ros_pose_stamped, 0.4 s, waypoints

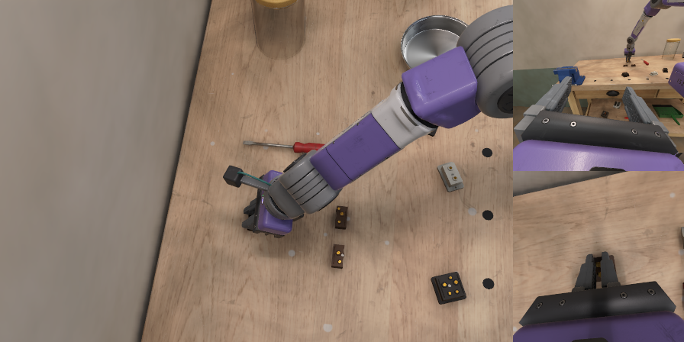R 200 -784 23, 1 -45 -89, -100 -2 0, 15. L 410 48 217, 11 -99 -7, -96 -9 -28, 94. Camera 482 -663 970, -36 -12 -92, -14 99 -8
right_pose: {position: {x: 0.1996, y: -0.7843, z: 0.0230}, orientation: {x: 0.696, y: -0.680, z: 0.166, w: 0.162}}
right_gripper: {position: 0.0145}
left_pose: {position: {x: 0.4100, y: 0.0484, z: 0.2167}, orientation: {x: 0.471, y: -0.559, z: 0.567, w: 0.380}}
left_gripper: {position: 0.0940}

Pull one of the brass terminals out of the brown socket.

right_pose: {position: {x: 0.1995, y: -0.7843, z: 0.0270}, orientation: {x: 0.696, y: -0.679, z: 0.166, w: 0.162}}
right_gripper: {position: 0.0005}
left_pose: {position: {x: 0.4101, y: 0.0484, z: 0.2166}, orientation: {x: 0.471, y: -0.559, z: 0.567, w: 0.380}}
